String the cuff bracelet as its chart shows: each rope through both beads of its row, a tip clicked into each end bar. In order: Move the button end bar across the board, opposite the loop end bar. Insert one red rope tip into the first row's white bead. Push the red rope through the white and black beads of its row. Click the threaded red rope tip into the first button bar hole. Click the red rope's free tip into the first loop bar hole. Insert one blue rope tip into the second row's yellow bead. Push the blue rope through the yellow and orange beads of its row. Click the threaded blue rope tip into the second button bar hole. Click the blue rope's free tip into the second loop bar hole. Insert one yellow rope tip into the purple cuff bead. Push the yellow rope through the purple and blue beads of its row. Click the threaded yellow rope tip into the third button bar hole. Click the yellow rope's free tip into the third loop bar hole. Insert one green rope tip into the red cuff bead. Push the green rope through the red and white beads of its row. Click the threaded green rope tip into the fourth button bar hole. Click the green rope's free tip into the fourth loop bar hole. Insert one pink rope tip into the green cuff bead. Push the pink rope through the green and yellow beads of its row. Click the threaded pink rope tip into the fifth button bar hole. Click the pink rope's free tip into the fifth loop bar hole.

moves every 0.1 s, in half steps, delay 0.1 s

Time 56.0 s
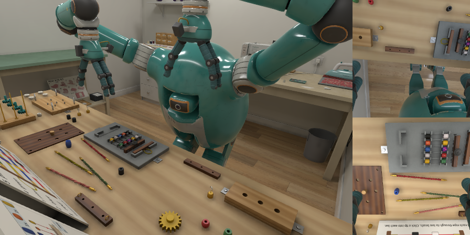C524 R434554426500600500582500443126t500425646i512574647m488574647e394509488 L509534392500600500418500558126t500575645i512426647m488426647e577496366

hold
B497497499
B491490496
B484482492
B479477490
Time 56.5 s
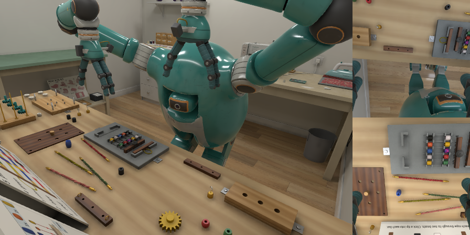C524 R433555432500600500582500442126t500425646i512574647m488574647e392509495 L507534397500600500419500559126t500575645i512426647m488426647e574496370

B478477490
B483482492
B491491495
hold
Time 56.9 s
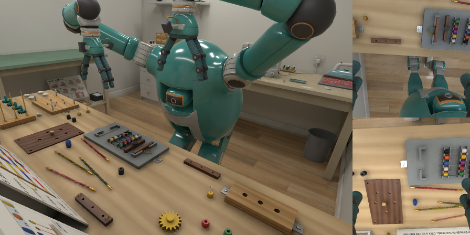C524 R429554446500600499580499440126t500425646i512574647m488574647e391509509 L503534410500600499420500561126t500575645i512426647m488426647e569496380

hold
hold
hold
hold
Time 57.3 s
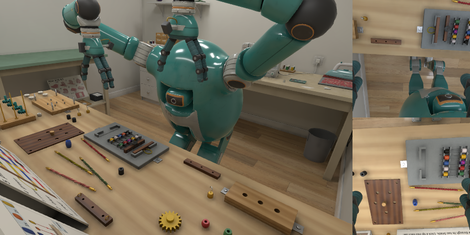C524 R429555445500600500580500440126t500425646i512574647m488574647e391509508 L503534408500600500420500560126t500575645i512426647m488426647e569496379

hold
hold
R533520474t500506500i500494500m500494500 L533500474
R565540447t500512500i500488500m500488500 L567500451
R581546435500498500500t500511500i500489500m500489500 L583500439
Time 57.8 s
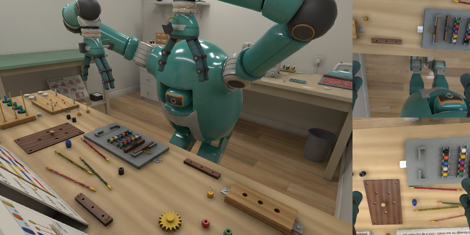C524 R434557442500600500580500440124t500429646i512570647m488570647e392509500 L508534405500600499420500560126t500575645i512426647m488426647e577500379

R580546436500498500500t500509499i500490499m500490499e530500403 L581500440
R577546439t500507500i500489500m500489500e535502406 L577500441
R574544441t500506500i500489500m500489500e539506411 L574500444
R559538452t500506500i500488500m500488500e536506430 L561500454
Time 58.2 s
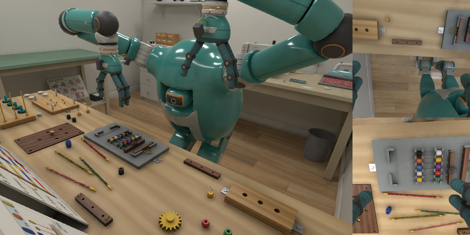C524 R451568428500600501581500441097t500441646i512555647m488555647e400510479 L525534392499600500420500561126t500575645i512426647m488426647e594508382

R544528465499498499500t500507500i500489500m500489500e527506453 L543500467
R535522473t500507500i500489500m500489500e522512460 L536500474
R535522473t500508500i500488500m500488500e524512461 L533500474e532506519
R538536470t500509500i500488500m500488500e527516458 L523500481e522498518
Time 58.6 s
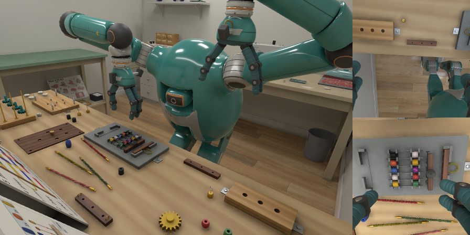C524 R461574420500600500581500441076t500449646i512542647m488542647e406512469 L535534384500600500420500560126t500575645i512426647m488426647e602512385

R538556470t500509500i500488500m500488500e528524454 L512498492
R526568478t500509500i500488500m500488500
R513568488t500510500i500488500m500488500
R504548496t500512500i500489500m500489500
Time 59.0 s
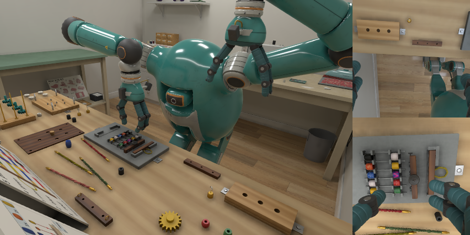C524 R468586415500600501581500441050t500460646i512527647m488527647e410518461 L537534382500600500420500560126t500575645i512426647m488426647e603511386

R501518501t500512500i500494500m500494500
Rt500513500i500496500m500496500
Rt500504499i500498499m500498499
Rt500510497i500491497m500491497
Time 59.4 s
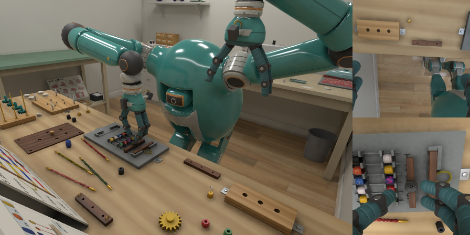C524 R468590415501600500581500441028t500475646i512519647m488519647e409520460 L537534383500600500420500560126t500575645i512426647m488426647e603511386

R500500500t500505500i500499500m500499500
R497514500501498501500t500510497i500494498m500494498
R496532501t500498501i500504501m500504501
R497538500499498501500t500499501
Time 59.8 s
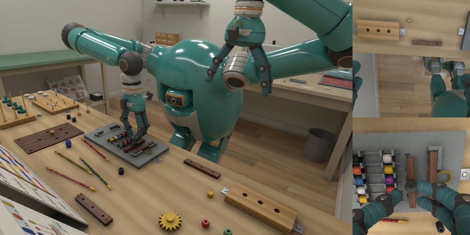C524 R468592415500600501582500442014t500483644i512514645m488514645e409522460 L537534383500600500420500560126t500575645i512426647m488426647e603511386

R499530501
R501518501500500500500
hold
R500508500
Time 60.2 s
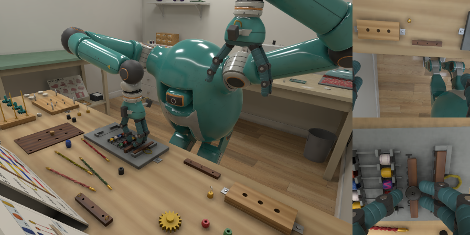C524 R467597415499600500582501442021t500480645i512518646m488518646e409523459 L537534383500600500420500560126t500575645i512426647m488426647e603511386

hold
Ri500499500m500499500
Rt500504500i500496500m500496500
hold
Ri500496500m500496500
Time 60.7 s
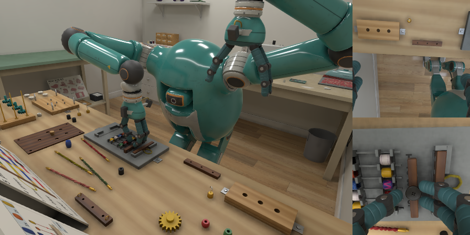C524 R467597415499600500582501442019t500481645i512517646m488517646e409523459 L537534383500600500420500560126t500575645i512426647m488426647e603511386

Rt500504500i500496500m500496500
Rt500499500i500499500m500499500
Rt500504498i500496498m500496498
Rt500509496i500493497m500493497
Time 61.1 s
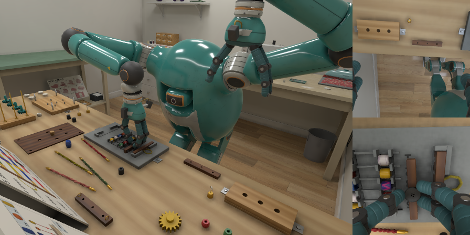C524 R467598414500600500582500442015t500483645i512515647m488515647e409524459 L537534382500600500420500560126t500575645i512426647m488426647e603511386

Rt500512495i500491496m500491496
Rt500511496
hold
Ri500492497
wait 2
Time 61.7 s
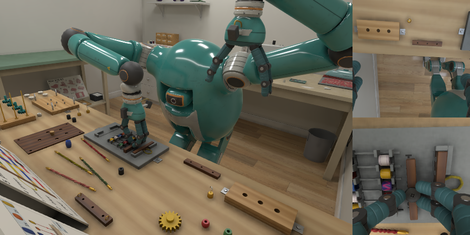C524 R467598415500600500582500442012t500484644i512514646m488514646e409524459 L537534383500600500420500560126t500575645i512426647m488426647e603511386

R500492500
R500482500
R500474500
R499474501e501478507
R481480515
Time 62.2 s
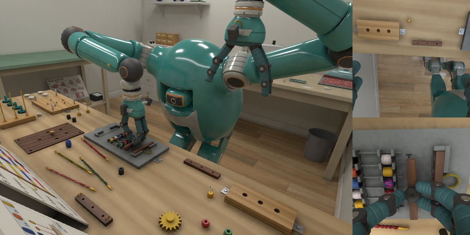C524 R467594415500600500582500442012t500484644i512514646m488514646e409521460 L537534383500600500420500560126t500575645i512426647m488426647e603511386

R459490536
R445496546500502500500
R441500548
R441500548500502500500
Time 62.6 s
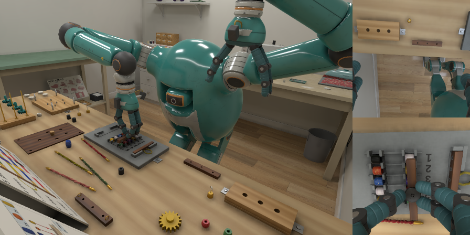C524 R458592422500600500581500442012t500484644i512514646m488514646e400520471 L537534383500600500420500560126t500575645i512426647m488426647e603511386

R442500549e463498565
R442500549e467492570
R442500546501502501500
R448506544
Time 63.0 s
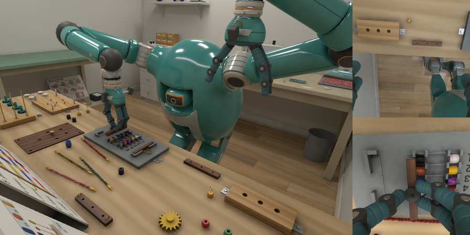C524 R445592433500600499581500441012t500484644i512514646m488514646e392519487 L537534383500600500420500560126t500575645i512426647m488426647e603512386

R455512537501502499500
R472512523
R490506510
R499500501501500501500
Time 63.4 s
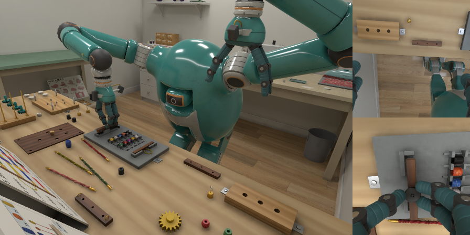C524 R437594440500600500580500440012t500484644i512514646m488514646e389521495 L537534383500600500420500560126t500575645i512426647m488426647e603511386

hold
hold
R501500499497500503500
R504500499496502507500
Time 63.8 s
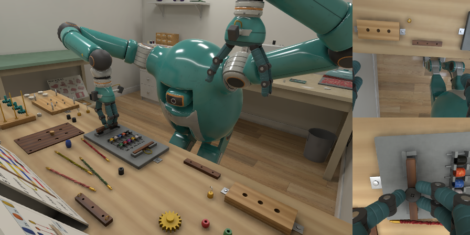C524 R437594440500600500580500440012t500484644i512514646m488514646e389521495 L537534383500600500420500560126t500575645i512426647m488426647e603511386

R506502500493502507500
R503504500493500507500
R500506503496500504500
R501506501
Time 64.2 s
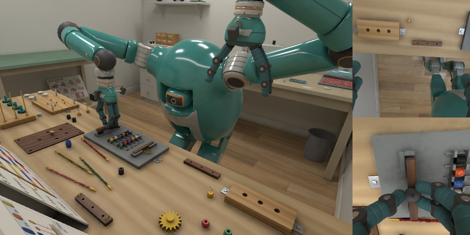C524 R438594439494600496580502439012t500484644i512514646m488514646e389521494 L537534383500600500420500560126t500575645i512426647m488426647e603511386

R501504501
hold
R501500504
hold
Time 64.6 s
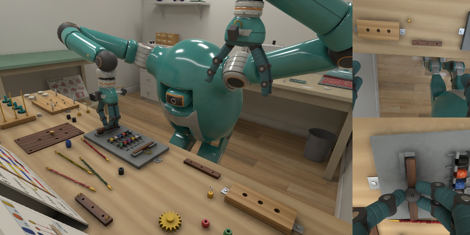C524 R438595440494600495580502439012t500484644i512514646m488514646e389521494 L537534382500600500420500560126t500575645i512426647m488426647e603511386

R500502500503500497500
R500502497506500495500
R500504497507500493500
R499504499509500495500
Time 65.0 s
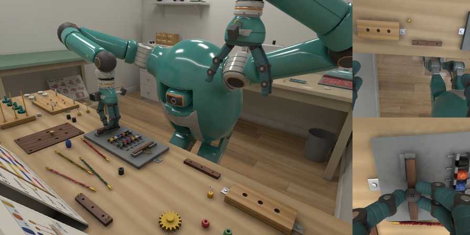C524 R438596440497600498580501439012t500484644i512514646m488514646e389522494 L537534382500600500420500560126t500575645i512426647m488426647e603511386

R497506500507500496500
R497506500
hold
hold
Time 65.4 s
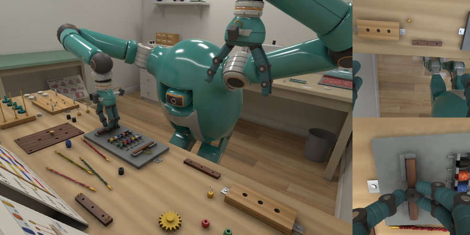C524 R437597440500600502579502439012t500484644i512514646m488514646e389523493 L537534382500600500420500560126t500575645i512426647m488426647e603511386

R497502500
hold
R499504501
R499506501
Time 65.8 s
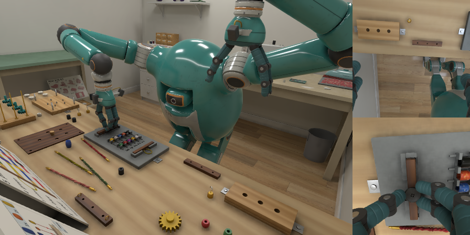C524 R437597440499600502580502439012t500484644i512514646m488514646e389523493 L537534382500600500420500560126t500575645i512426647m488426647e603511386

hold
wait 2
Rt500505499i500496499m500496499
R500500500t500499500i500499500m500499500
Rt500499500i500501500m500501500
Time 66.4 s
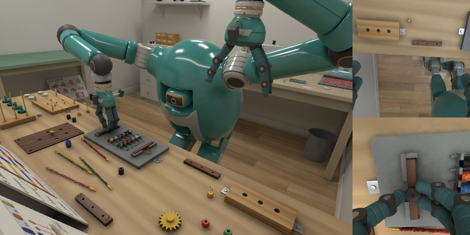C524 R437598440500600502580502439013t500484645i512514646m488514646e389523494 L537534382500600500420500560126t500575645i512426647m488426647e603511386

Rt500499500i500501500m500501500
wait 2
Rt500500499
Ri500500499m500500499
hold
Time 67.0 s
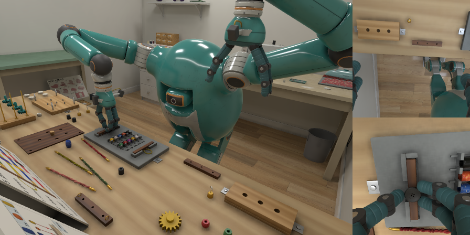C524 R437598440499600502579502439016t500482644i512516646m488516646e389523493 L537534382500600500420500560126t500575645i512426647m488426647e603511386

hold
hold
hold
R500490500
R500478500
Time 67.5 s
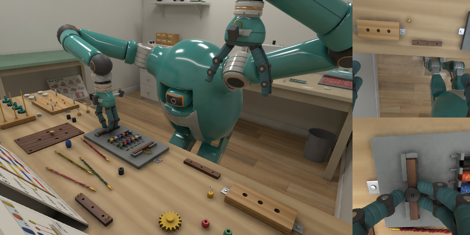C524 R437598440499600502580502439017t500482644i512516645m488516645e389523494 L537534382500600500420500560126t500575645i512426647m488426647e603511386

R500474500
R500472497t500499501i500502501m500502501e504480504
R503458483499504499500
R508446468499508499500t500499501i500502501
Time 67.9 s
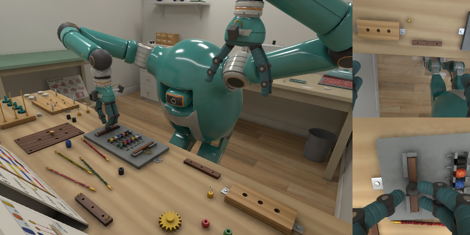C524 R437591439500600502579501439018t500482645i512517646m488517646e390519494 L537534383500600500420500560126t500575645i512426647m488426647e603511386

R510460455497516497500
R510482447494526497500t500499500
R512494440493530496500i500501500m500501500
R512498442493528496500
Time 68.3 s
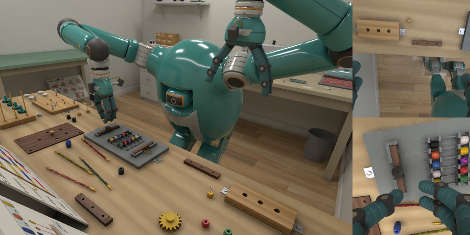C524 R439584429502600499569498428020t500481645i512518646m488518646e393517487 L537534382500600500420500560126t500575645i512426647m488426647e603511386

R507500463496518498500
R502500487497506500500
hold
hold
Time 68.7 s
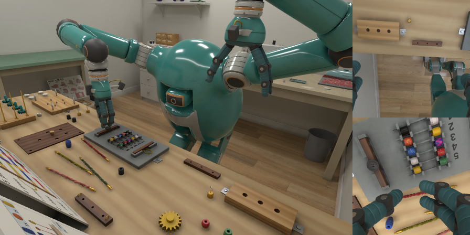C524 R441584422503600496561495421021t500480645i512518646m488518646e394518484 L537534382500600500420500560126t500575645i512426647m488426647e603511386

Rt500511500i500490500m500516500
Rm500523503
Ri500491500m500523502
Rt500503500m500523500
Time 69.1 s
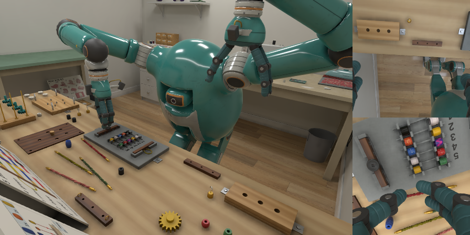C524 R441584422503600496561495421016t500489645i512511647m488535648e394518484 L537534382500600500420500560126t500575645i512426647m488426647e603511386

Rm500524498
Rm500524496
Rm500523494
Rm500523492
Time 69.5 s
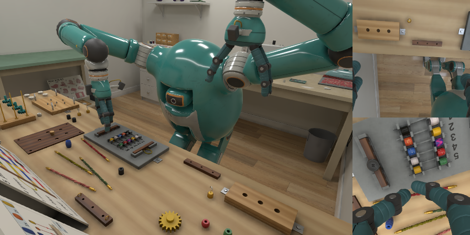C524 R441584422503600496561495421027t500491645i512508647m488562646e394518484 L537534382500600500420500560126t500575645i512426647m488426647e603511386

Rm500519493
Rm500514495
Rm500510496
Rm500508496
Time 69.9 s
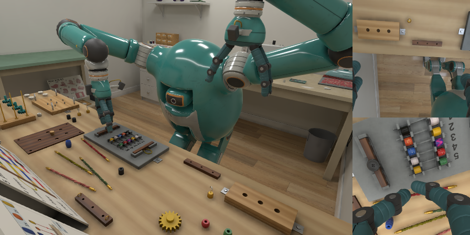C524 R441584422503600496561495421039t500491645i512508647m488585639e394518484 L537534382500600500420500560126t500575645i512426647m488426647e603511386

R501502499500506500500m500508496
R505504490500536500500m500507497e506492492
R508506485499570499500m500506497e513484485
R509506480497586500500m500506497
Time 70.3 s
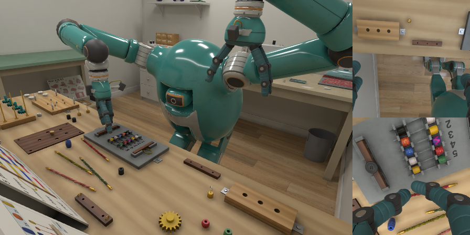C524 R441585421502600495546494411044t500491645i512508647m488595634e395516483 L537534383500600500420500560126t500575645i512426647m488426647e603511386

R509506480497588500500m500506496
R508506482499588499500m500506495
R508506482499588499500e518488478
R511508479497588500500e522484474
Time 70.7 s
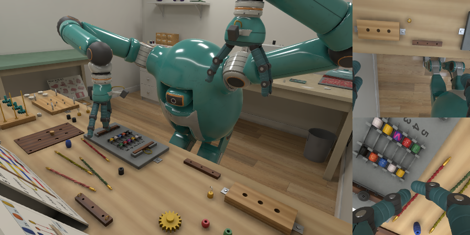C524 R443586417499600494481494402047t500491645i512508647m488602629e398514478 L537534382500600500420500560126t500575645i512426647m488426647e603511386

R512508478499588501500e524488470
R511508476500588500500m500501500e525490468
R511510476499588499500e526490470
R511510479499588499500
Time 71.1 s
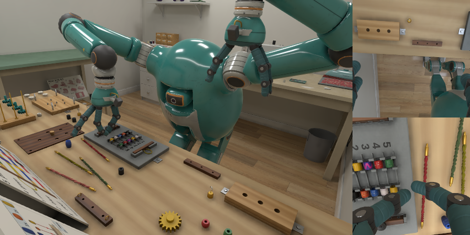C524 R445588412495600495425493435048t500491645i512508647m488604627e404512471 L537534382500600500420500560126t500575645i512426647m488426647e603511386

R509512480500586500500
R508524482500572500500
R506536486500556500500
R503528492500532500500
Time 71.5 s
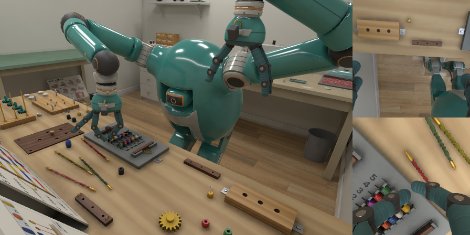C524 R447592408493600499401493487048t500491645i512508647m488604628e408513465 L537534382500600500420500560126t500575645i512426647m488426647e603511386

hold
hold
hold
R502520479499500501500
